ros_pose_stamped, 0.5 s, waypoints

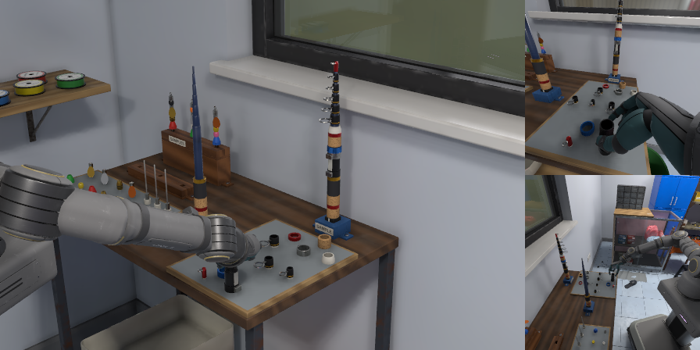R 392 -316 74, 33 56 -76, 86 -51 0, 18, tips 13 18 104, 13 61 105, 5 37 62. Base. Camera -677 -905 748, 83 41 -38, 43 -90 -2
pose: {position: {x: 0.3922, y: -0.3164, z: 0.0741}, orientation: {x: -0.814, y: -0.467, z: -0.301, w: 0.171}}
gripper: {position: 0.0184}
thumb: {thumb_x: 0.0129, thumb_y: 0.0177, thumb_z: 0.1043}
index: {index_x: 0.0129, index_y: 0.0608, index_z: 0.1054}
middle: {middle_x: 0.0050, middle_y: 0.0365, middle_z: 0.0622}
base: {forward: 0.0000, left: 0.0000, turn_left: 0.000}

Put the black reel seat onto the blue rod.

pose: {position: {x: 0.3915, y: -0.3167, z: 0.0679}, orientation: {x: -0.814, y: -0.467, z: -0.300, w: 0.170}}
gripper: {position: 0.0123}
thumb: {thumb_x: 0.0129, thumb_y: 0.0227, thumb_z: 0.1043}
index: {index_x: 0.0129, index_y: 0.0558, index_z: 0.1054}
middle: {middle_x: 0.0050, middle_y: 0.0366, middle_z: 0.0626}
base: {forward: -0.0001, left: 0.0001, turn_left: 0.000}
